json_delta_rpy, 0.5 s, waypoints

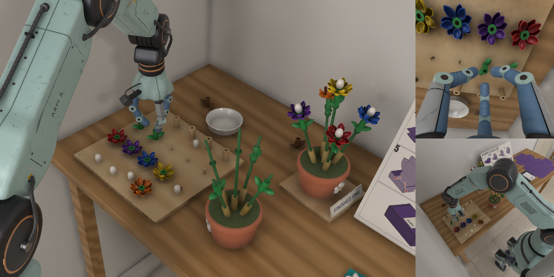R 488 269 845, 1 0 -100, 36 93 1, 26, tips 0 -21 147, 18 10 146, -18 11 146. Base. Camera -164 -546 1658, 55 54 -64, 71 -71 2

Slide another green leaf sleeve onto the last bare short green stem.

{"arm": {"position": {"x": 0.0, "y": 0.3, "z": -23.8}, "grip": 0.09, "thumb": {"thumb_x": 0.0, "thumb_y": 8.7, "thumb_z": 0.1}, "index": {"index_x": -5.8, "index_y": -3.1, "index_z": 0.1}, "middle": {"middle_x": 6.4, "middle_y": -4.3, "middle_z": 0.1}}, "base": {"forward": -0.1, "left": -0.1, "turn_left": 0.0}}
